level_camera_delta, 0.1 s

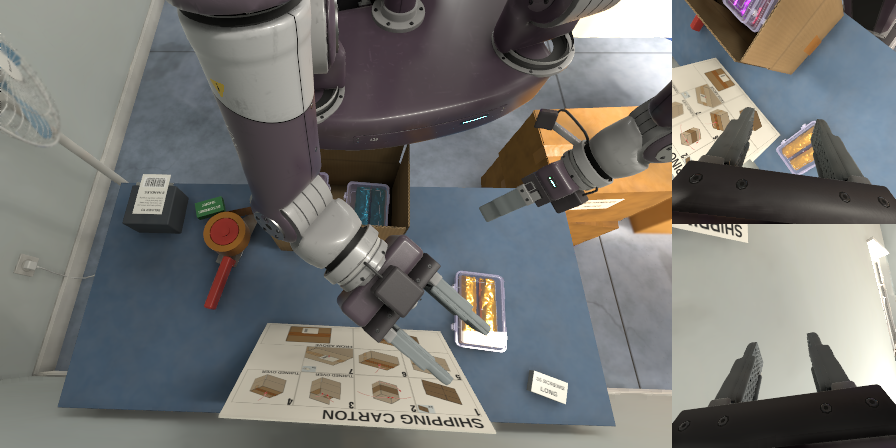R 116 357 -4, 74 29 -60, 65 -14 74, 52. L 277 520 219, -50 86 -8, 77 48 43, 65. Base. Camera 825, -2 94 34, 100 2 0

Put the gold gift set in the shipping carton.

R509523508513500496497 L499500501
